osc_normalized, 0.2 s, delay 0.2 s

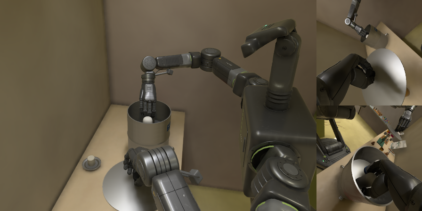R 473 -271 210, 0 0 -100, -29 96 0, 51, tips 15 14 124, 21 80 126, 4 80 126, -12 80 122, -27 81 109. L 392 204 307, 34 -1 -94, -20 98 -8, 18, tips 14 -32 124, 22 -64 126, 4 -66 125, -12 -60 122, -28 -63 110. Base. Camera 255 658 854, 17 -83 -54, -97 -22 4

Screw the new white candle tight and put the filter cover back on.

[0.006, -0.002, 0.001, 0.009, 0.007, 0.646, -0.06, 0.000, 0.000, 0.000, 0.000, 0.000, 0.000, 0.000, 0.000, 0.000, 0.000, 0.000, 0.000, 0.000, 0.000, 0.000, 0.001, 0.003, -0.001, 0.000, 0.000, 0.000, 0.93, 0.000, 0.000, 0.000, 0.000, 0.000, 0.000, 0.000, 0.000, 0.000, 0.000, 0.000, 0.000, 0.000, 0.000, 0.000, 0.000, 0.000, 0.000]
